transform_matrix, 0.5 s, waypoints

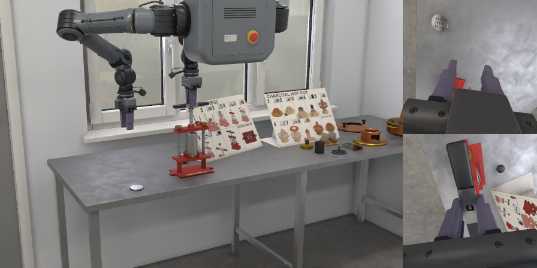R 310 -4 1079, 1 0 -100, 100 0 1, 24. L 331 289 1006, 0 0 -100, 99 11 0, 42. Base. Camera -1715 1017 1529, 86 -45 -25, -47 -88 0
right matrix: -0.001 1.000 0.005 0.310 1.000 0.001 0.001 -0.004 0.001 0.005 -1.000 1.079; gripper: 0.024
left matrix: -0.105 0.994 0.001 0.331 0.994 0.105 -0.001 0.289 -0.001 0.001 -1.000 1.006; gripper: 0.042
base: 0.000 0.000 0.000

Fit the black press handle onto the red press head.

right matrix: -0.001 1.000 0.006 0.311 1.000 0.001 0.001 -0.004 0.001 0.006 -1.000 1.068; gripper: 0.012
left matrix: -0.105 0.994 0.001 0.331 0.994 0.105 -0.001 0.289 -0.001 0.001 -1.000 1.007
